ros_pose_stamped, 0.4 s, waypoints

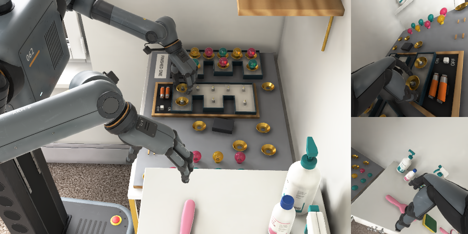R 449 -241 1162, -1 -1 -100, 100 1 -1, 96, tips 17 -13 122, 29 106 123, 6 107 125, -18 107 121. L 411 367 827, 0 0 -100, -83 55 0, 28, tips 17 -15 124, 26 -75 125, 6 -44 73, -13 -40 65. Camera 586 -766 1850, -13 68 -72, 99 15 -3
right_pose: {position: {x: 0.4495, y: -0.2406, z: 1.1625}, orientation: {x: -0.705, y: -0.709, z: 0.007, w: 0.001}}
right_gripper: {position: 0.0960}
right_thumb: {thumb_x: 0.0169, thumb_y: -0.0127, thumb_z: 0.1219}
right_index: {index_x: 0.0291, index_y: 0.1060, index_z: 0.1235}
right_middle: {middle_x: 0.0056, middle_y: 0.1071, middle_z: 0.1246}
right_ring: {ring_x: -0.0180, ring_y: 0.1069, ring_z: 0.1211}
left_pose: {position: {x: 0.4106, y: 0.3671, z: 0.8273}, orientation: {x: 0.473, y: -0.881, z: 0.001, w: 0.001}}
left_gripper: {position: 0.0275}
left_thumb: {thumb_x: 0.0166, thumb_y: -0.0155, thumb_z: 0.1240}
left_index: {index_x: 0.0261, index_y: -0.0750, index_z: 0.1248}
left_middle: {middle_x: 0.0056, middle_y: -0.0440, middle_z: 0.0733}
left_ring: {ring_x: -0.0131, ring_y: -0.0402, ring_z: 0.0653}

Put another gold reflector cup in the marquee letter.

right_pose: {position: {x: 0.4495, y: -0.2407, z: 1.1625}, orientation: {x: -0.705, y: -0.709, z: 0.007, w: 0.001}}
right_thumb: {thumb_x: 0.0168, thumb_y: -0.0127, thumb_z: 0.1219}
right_index: {index_x: 0.0291, index_y: 0.1059, index_z: 0.1235}
right_middle: {middle_x: 0.0056, middle_y: 0.1070, middle_z: 0.1246}
right_ring: {ring_x: -0.0180, ring_y: 0.1068, ring_z: 0.1211}
left_pose: {position: {x: 0.4109, y: 0.3668, z: 0.8297}, orientation: {x: 0.473, y: -0.881, z: 0.001, w: 0.001}}
left_gripper: {position: 0.0310}
left_thumb: {thumb_x: 0.0157, thumb_y: -0.0129, thumb_z: 0.1240}
left_index: {index_x: 0.0262, index_y: -0.0784, index_z: 0.1248}
left_middle: {middle_x: 0.0056, middle_y: -0.0440, middle_z: 0.0738}
left_ring: {ring_x: -0.0131, ring_y: -0.0402, ring_z: 0.0659}
